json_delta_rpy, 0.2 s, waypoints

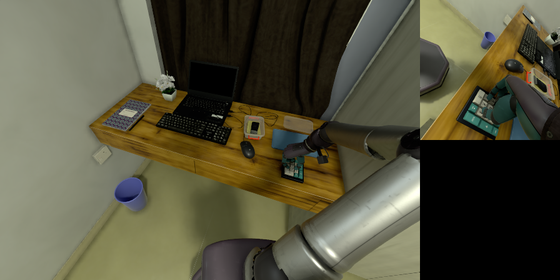R 460 -205 45, -8 -23 -97, 33 91 -24, 10, tips 15 27 124, 16 61 123, 7 43 74, -10 40 66, -22 39 60. Base. Camera 20 155 695, 68 1 -73, 1 -100 0

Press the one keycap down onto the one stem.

{"arm": {"position": {"x": -2.3, "y": -3.2, "z": -7.3}, "rotation": {"roll": -0.4, "pitch": 0.3, "yaw": 0.0}, "grip": 0.15, "thumb": {"thumb_x": -0.1, "thumb_y": 0.0, "thumb_z": -0.3}, "index": {"index_x": -2.1, "index_y": 9.6, "index_z": 3.7}, "middle": {"middle_x": -0.1, "middle_y": 0.7, "middle_z": -0.7}, "ring": {"ring_x": 0.0, "ring_y": 0.1, "ring_z": 0.3}, "little": {"little_x": 0.4, "little_y": -0.1, "little_z": -0.6}}, "base": {"forward": 0.1, "left": -0.1, "turn_left": 0.0}}
